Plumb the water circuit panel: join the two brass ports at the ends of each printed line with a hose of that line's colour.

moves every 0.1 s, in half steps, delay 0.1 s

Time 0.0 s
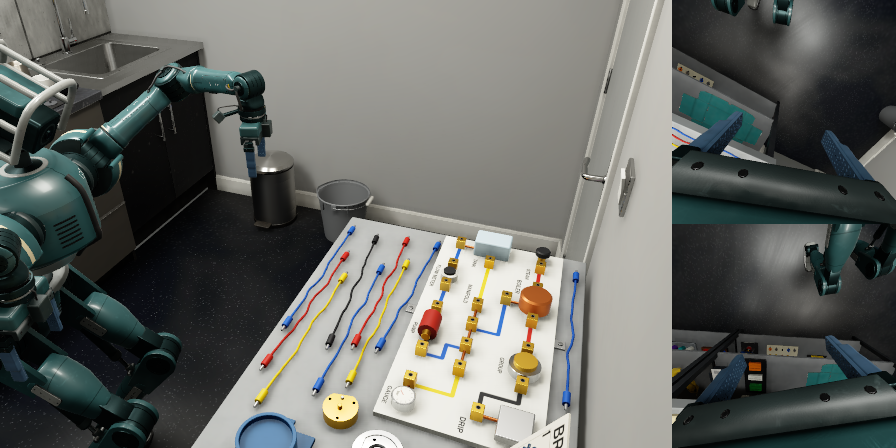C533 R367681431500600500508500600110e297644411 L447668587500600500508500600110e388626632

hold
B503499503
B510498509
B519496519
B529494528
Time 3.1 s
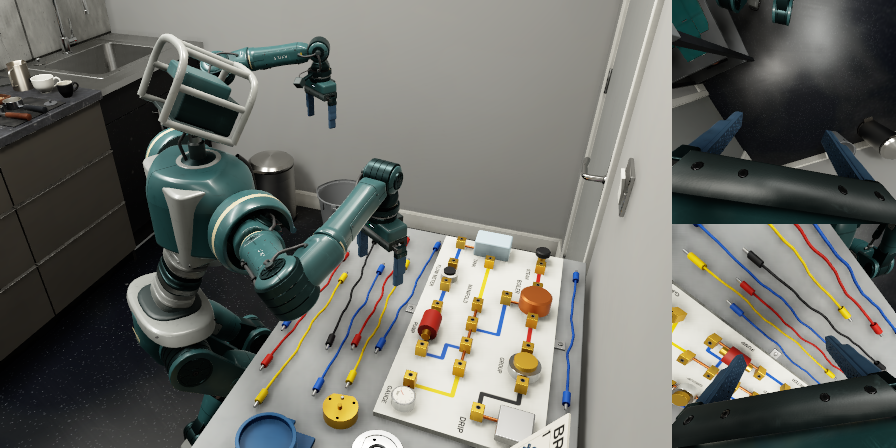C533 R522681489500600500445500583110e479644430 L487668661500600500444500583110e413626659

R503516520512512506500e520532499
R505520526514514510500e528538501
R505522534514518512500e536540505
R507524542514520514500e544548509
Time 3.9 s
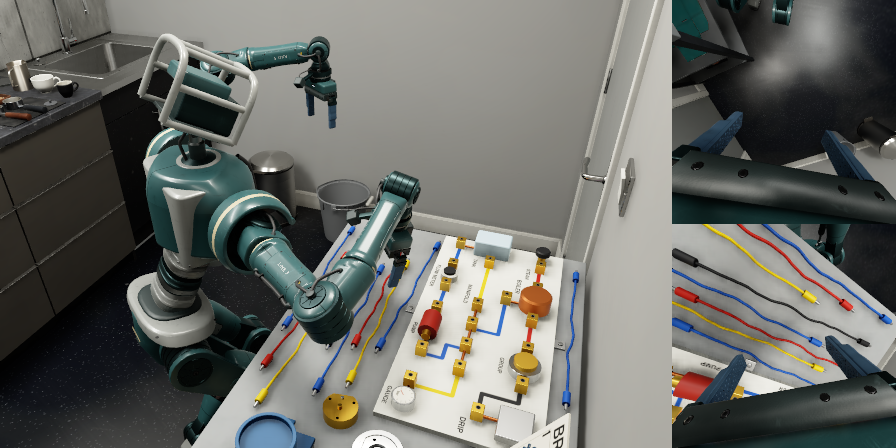C533 R524690506484597520471476592110e498662435 L487668661500600500444500583110e413627659

R495510582499518520500e574526554 Le502500500
R491508586491518520500e574512564 Le502500500
R487502586486518514500e572494572 Le502500500
R483500584480520509500e568480578 Le502500500
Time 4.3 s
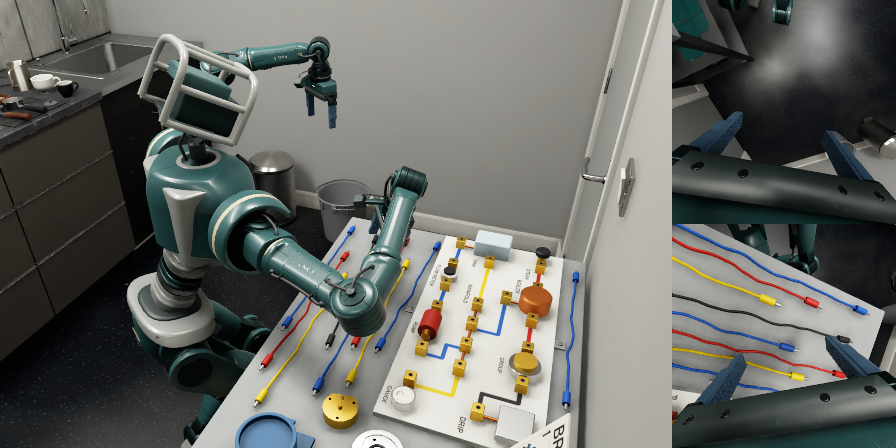C533 R523692522474594522485474595110e510666445 L487668661500600500444500583110e413627659

R482496577476520505500e559464584
R482494571470522499500e551452586
R484494564466526491500e539434587
R488494552465530483500e525424585
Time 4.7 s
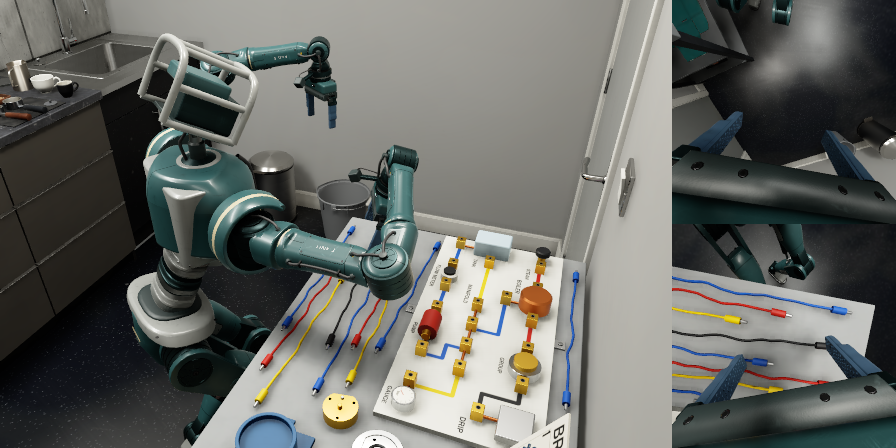C533 R519691540472596508501492600110e523659463 L487668661500600500444500583110e413627659

R495490540465532477500e511418582
R501488532465534471500e500414578
R507486522467538465500e486410572
R514482512471540461500e474412563
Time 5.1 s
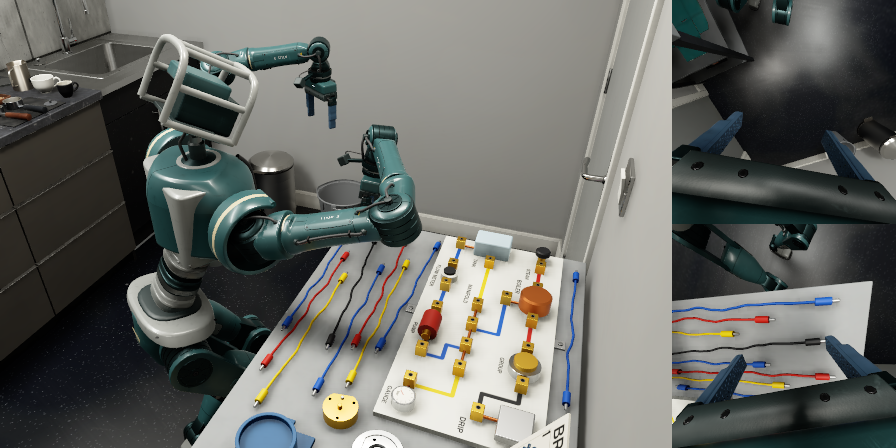C533 R518689549488598486525516595110e527641482 L487668661500600500444500583110e413627659

R520478507475540459500e466416555
R524476501479538457500e458422549
R526472497483536457500e455430541
R526470493487534460500e455440535
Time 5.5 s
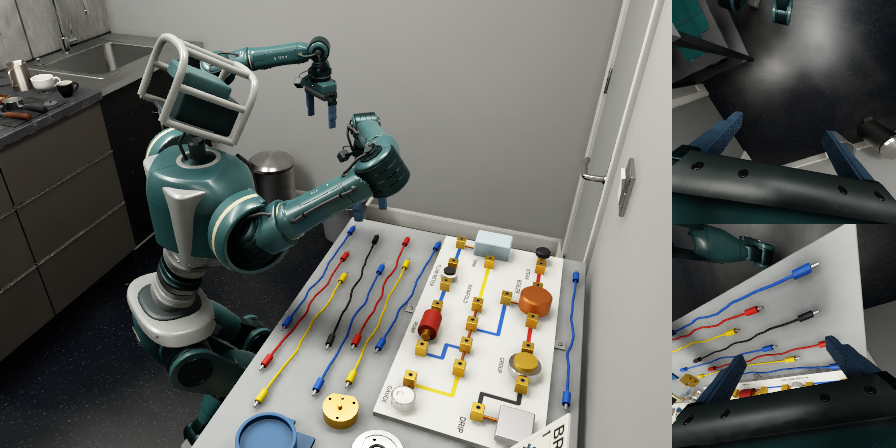C533 R521685551511594467557521579110e520623494 L487668661500600500444500583110e413627659

R524470491489530464500e457448529
R520472491493526470500e461456523
R518476493495522474500e467466517
R514480492497516480500e474476513
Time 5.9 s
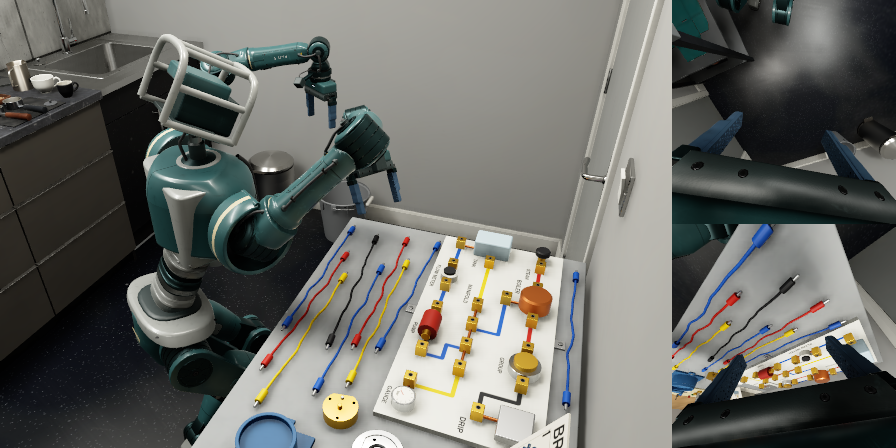C533 R527678549526586456578508562110e510611501 L487668661500600500444500583110e413627659

R508488494498508488500e482486507
R502494498500504494500
hold
hold
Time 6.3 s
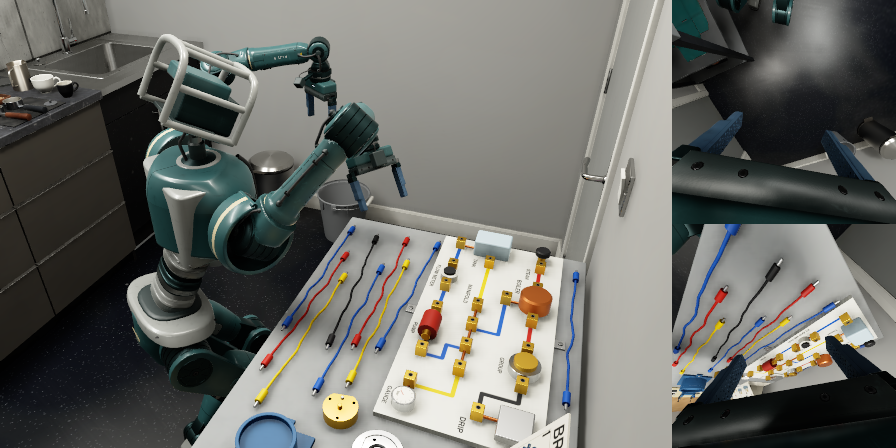C533 R529675548532582452583500555110e506608502 L487668661500600500444500583110e413627659

R506500488500500500460 L498500498502496500460
R515500476500502500460 L496500496504492500460
R527502457500504500460 L492500494506484498460
R536502441500504500460 L488500492508478496460
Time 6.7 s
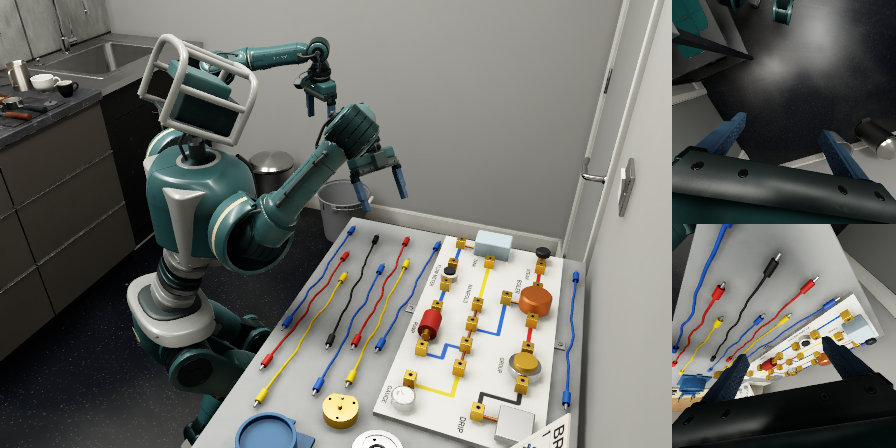C533 R531675545531582452584500554092e507609497 L486668660500600502441499580092e412626659

R544502425500504500460 L486500490512474496460
R553502416500506498460e521538415 L484500490514470498460
R555504410500508498462e521546413 L484502490514466498460
R555506410500508498500e517556412 L484502488514466496500
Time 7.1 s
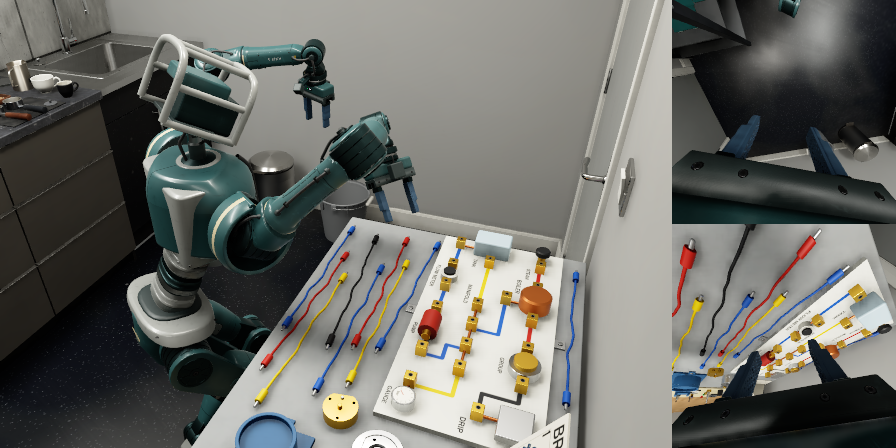C533 R541676528530582451586499550056e511616480 L483669658501599511425493566056e408623658

R555506412500508498500e511558418 L482502487514468496500
R557508412500506498500e508566422 L482502487514468498500
R557510412500506498500e502564428 L484502488514468498500
R557510412500508498500e500566436 L484504488514468496500
